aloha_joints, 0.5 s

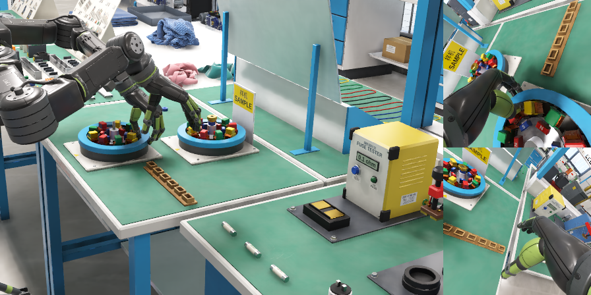R joints 97 96 -81 128 -105 75 -138, 382 -402 192, 1 1 -100, 99 -16 0, 96, tips 15 -12 123, 21 106 124, 4 106 125, -13 107 122, -28 104 102. L joints 84 7 -95 95 56 -65 58, 445 -120 51, -6 5 -100, -79 61 8, 16, tips 15 -30 124, 23 -61 125, 5 -62 124, -10 -43 56, -22 -42 51. Torso joints 379. Base. Camera -258 -1698 733, 48 79 -38, 86 -51 3
[1.474, 0.124, -1.667, 1.664, 0.982, -1.138, 1.016, 0.17, 0.015, -0.030, 0.124, 0.023, -0.061, 0.125, 0.005, -0.062, 0.124, -0.010, -0.043, 0.056, -0.022, -0.042, 0.051, 1.686, 1.683, -1.407, 2.239, -1.836, 1.303, -2.400, 1.00, 0.015, -0.012, 0.123, 0.021, 0.106, 0.124, 0.004, 0.106, 0.125, -0.013, 0.107, 0.122, -0.028, 0.104, 0.102, 0.379, 0.000, 0.000, 0.000]

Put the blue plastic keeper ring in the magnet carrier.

[1.513, 0.132, -1.628, 1.679, 1.033, -1.176, 0.998, 0.31, 0.015, -0.024, 0.124, 0.023, -0.068, 0.125, 0.006, -0.069, 0.125, -0.010, -0.041, 0.059, -0.022, -0.041, 0.053, 1.686, 1.683, -1.406, 2.239, -1.836, 1.303, -2.400, 1.00, 0.015, -0.012, 0.123, 0.021, 0.106, 0.124, 0.004, 0.106, 0.125, -0.013, 0.107, 0.122, -0.028, 0.104, 0.102, 0.379, 0.000, 0.000, 0.000]
